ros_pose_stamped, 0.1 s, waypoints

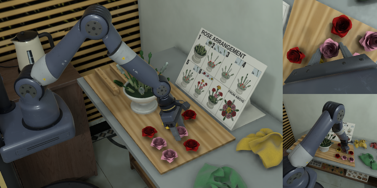R 523 -311 860, 23 -26 -94, -74 -67 1, 61. Base. Camera -77 -1223 1841, 35 73 -58, 88 -47 -6
pose: {position: {x: 0.5235, y: -0.3112, z: 0.8604}, orientation: {x: 0.901, y: -0.397, z: 0.158, w: 0.074}}
gripper: {position: 0.0609}
base: {forward: 0.0000, left: 0.0000, turn_left: 0.000}

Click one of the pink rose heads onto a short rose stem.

pose: {position: {x: 0.5323, y: -0.3160, z: 0.9504}, orientation: {x: 0.901, y: -0.397, z: 0.160, w: 0.074}}
gripper: {position: 0.0512}
base: {forward: 0.0001, left: 0.0000, turn_left: 0.000}
